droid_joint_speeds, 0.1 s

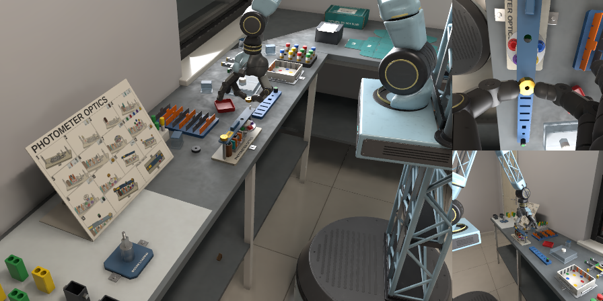R joints 19 19 13 131 -8 27 12, 540 -56 136, 5 0 -100, 98 -18 5, 17, tips 0 -22 158, 30 95 176, 0 18 161, -30 95 176. Torso joints 492. Base. Camera 255 1297 888, 22 -79 -58, -97 -25 -1

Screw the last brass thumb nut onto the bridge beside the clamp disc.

[0.05, 0.10, -0.05, 0.02, -0.04, -0.13, -0.06, 0.98, 0.000, 0.000, 0.000, 0.000, 0.000, 0.000, 0.000, 0.000, 0.000, 0.000, 0.000, 0.000, 0.000, 0.000, 0.000, 0.00]
